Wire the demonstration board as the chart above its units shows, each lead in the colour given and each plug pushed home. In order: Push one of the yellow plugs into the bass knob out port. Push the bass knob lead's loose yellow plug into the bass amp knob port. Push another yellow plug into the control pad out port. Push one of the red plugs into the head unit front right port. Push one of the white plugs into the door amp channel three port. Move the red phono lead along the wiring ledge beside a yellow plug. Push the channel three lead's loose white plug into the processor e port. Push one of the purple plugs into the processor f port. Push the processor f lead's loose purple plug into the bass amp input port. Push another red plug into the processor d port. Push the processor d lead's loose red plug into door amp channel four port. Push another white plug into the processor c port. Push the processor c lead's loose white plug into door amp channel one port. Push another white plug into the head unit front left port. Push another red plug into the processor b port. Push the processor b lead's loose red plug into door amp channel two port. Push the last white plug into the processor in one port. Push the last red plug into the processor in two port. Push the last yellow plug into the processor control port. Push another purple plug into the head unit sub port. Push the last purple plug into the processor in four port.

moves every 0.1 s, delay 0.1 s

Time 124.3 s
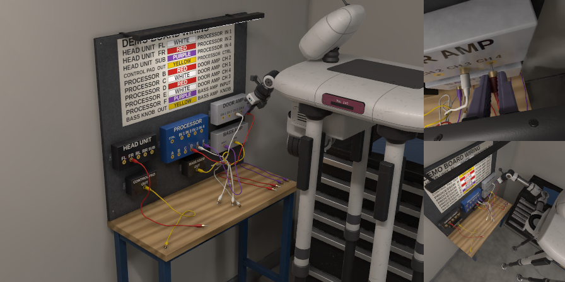C522 R540708847456579543570500571011e635681766

hold
hold
hold
R497499503
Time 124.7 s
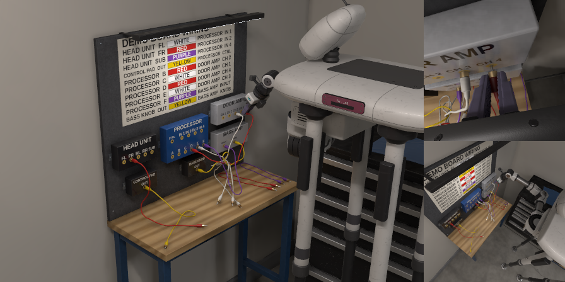C522 R539708847457579543570500571011e634681767

R496499504
R496499504
R496499504
hold
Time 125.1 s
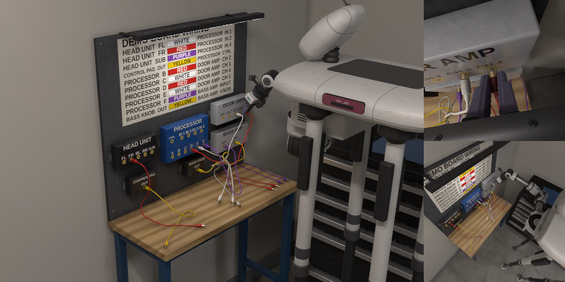C522 R539708848457579543570500571011e633681768

hold
R499499501
R500499500501500501510
R500499499501500501506
hold
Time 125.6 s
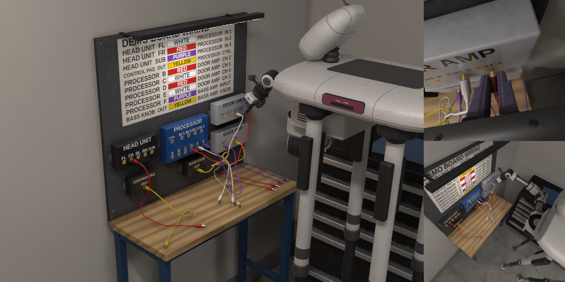C522 R539708848457579543570500571011e633681768

hold
R501500500
R502500499498500498500
R503499497497500496500
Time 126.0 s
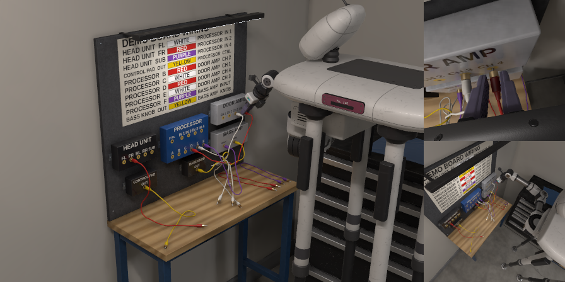C522 R539708848456579543570500571017e633682768

R503498496496500496500
R504499496496500496500
hold
hold
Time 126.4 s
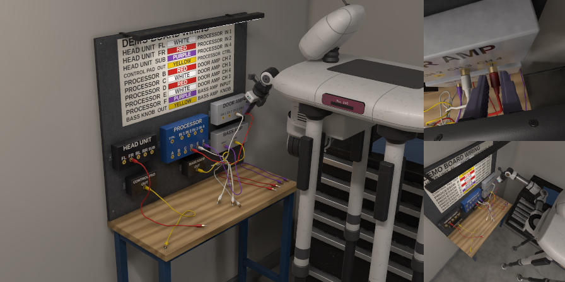C522 R540708846461583539570500571017e632679768

hold
R500500500500500500483
hold
hold
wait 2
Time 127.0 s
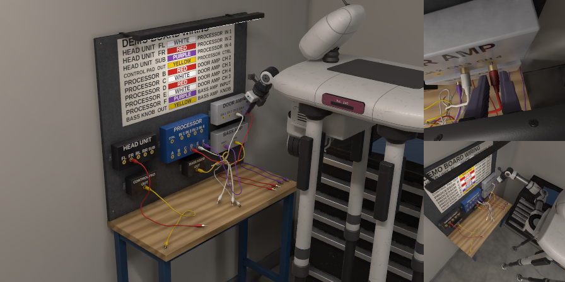C522 R540708846461584539570500571012e632678768

hold
R499500501
R497500503
R495500505e495497503
